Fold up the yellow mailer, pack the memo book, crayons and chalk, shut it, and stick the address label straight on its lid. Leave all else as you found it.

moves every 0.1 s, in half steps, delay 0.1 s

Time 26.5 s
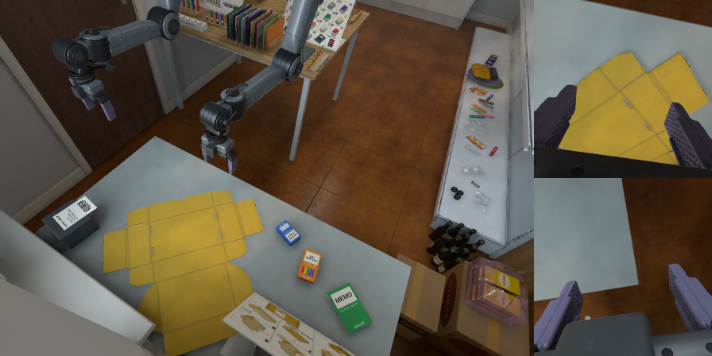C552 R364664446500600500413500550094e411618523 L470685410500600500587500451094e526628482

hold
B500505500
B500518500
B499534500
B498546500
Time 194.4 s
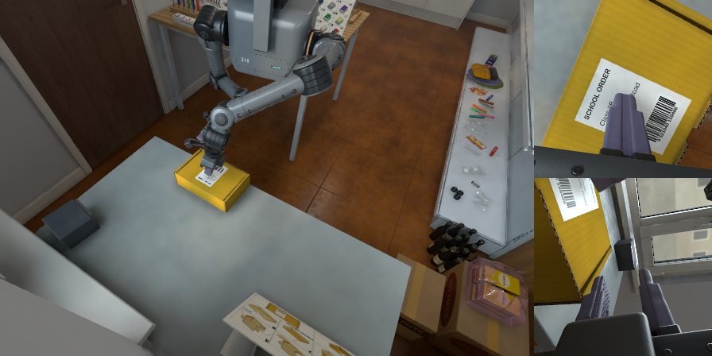C552 R442700451448514416493401488034e448705576 L457708421475597507529501596000e541605429

R445500510 L501502504
L503476505
L521484529
L535502552
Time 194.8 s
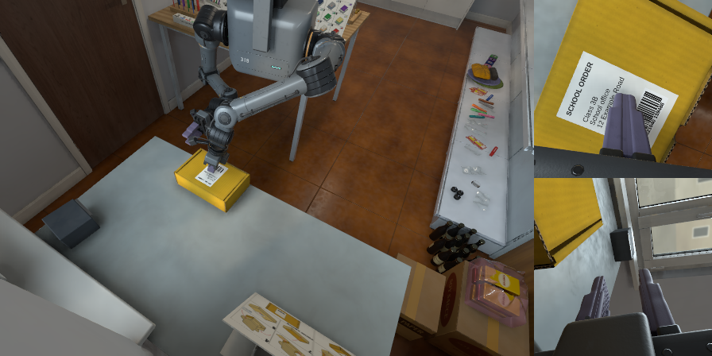C552 R430700454448514416493401488034e437703579 L458709423475596507529501596000e542605429

L525518539
L507522516
L502502502
L505472497502498502540
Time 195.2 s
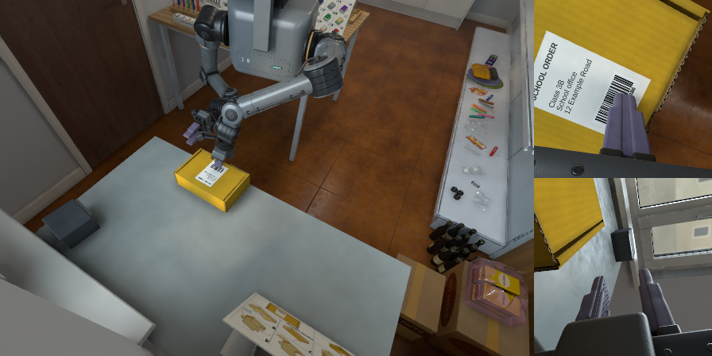C552 R431700454448514416493401488034e437703579 L464710431475597507529500596000e546605428

L532450484504488521540
L559440469506480542540
L577436462507476550540
L579434462508474553540
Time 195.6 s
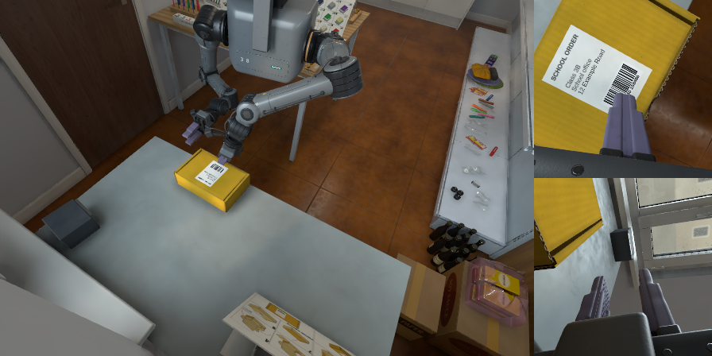C552 R430700454448514416493401488034e437703579 L470701428459591507521502598000e566604426

R498500502 L572434463508474554540e691542545
L568438466506474552540e663544560
L543462478504484531536e596532543
L516488491e531514516
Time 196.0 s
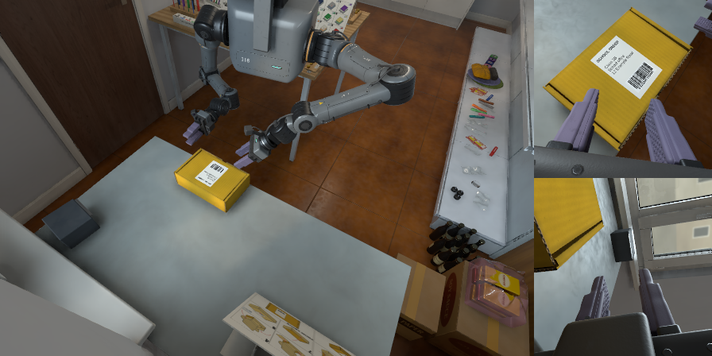C552 R431700454448514416493401488034e437703579 L486687419427568499500501600058e606611434

L496500497502500502500e504504501
L496502499
hold
hold
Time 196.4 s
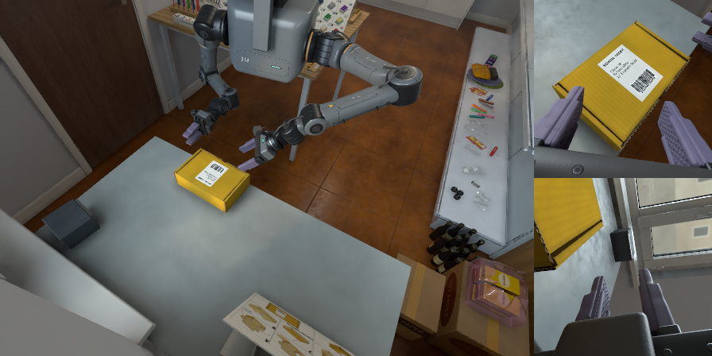C552 R431700454448514416493401488034e437703579 L488685418423564498498500600080e610613436

hold
L500500500
hold
hold
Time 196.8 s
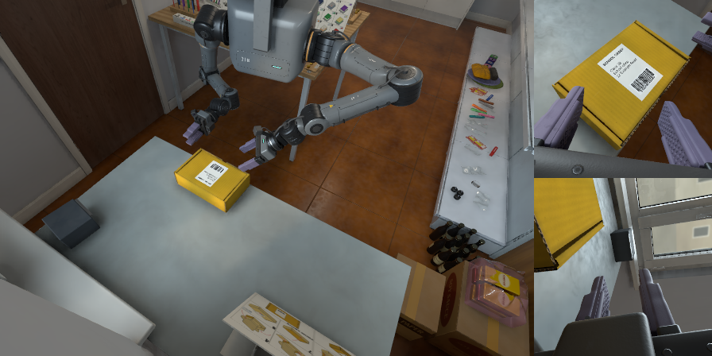C552 R431700454448514416493401488034e437703579 L488685418423564498498500600080e610613436

hold
hold
hold
hold
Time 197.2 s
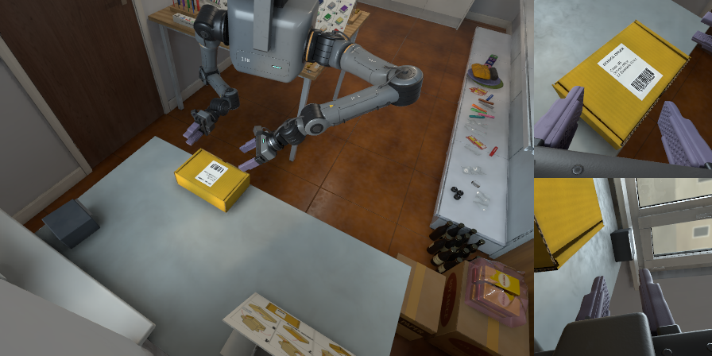C552 R431700454448514416493401488034e437703579 L488685418423564498498500600080e611613436

hold
hold
hold
hold
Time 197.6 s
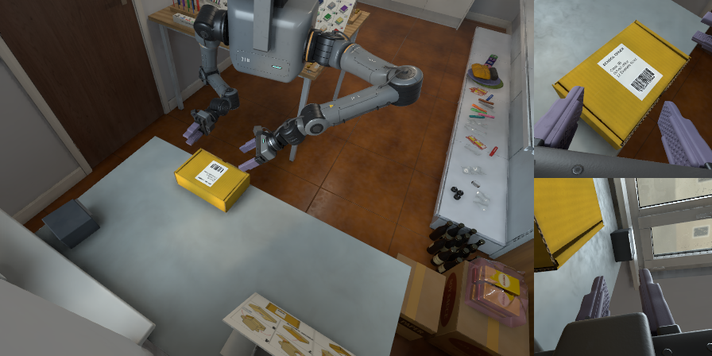C552 R431700454448514416493401488034e437703579 L488685418423564498498500600080e611613436

done
